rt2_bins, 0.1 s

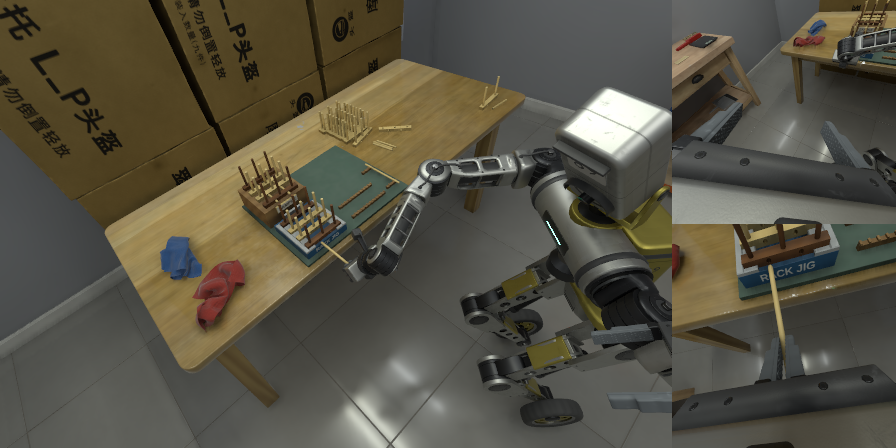R 604 -89 53, 45 -50 -74, -74 -67 0, 6. L 204 336 347, 85 -16 -50, -37 -86 -36, 110. Base. Camera 535 516 912, 10 -67 -74, -99 1 -13

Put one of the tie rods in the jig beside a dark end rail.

0 131 125 128 128 128 128 254 128 128 128 128 128 128 0 128 128 128
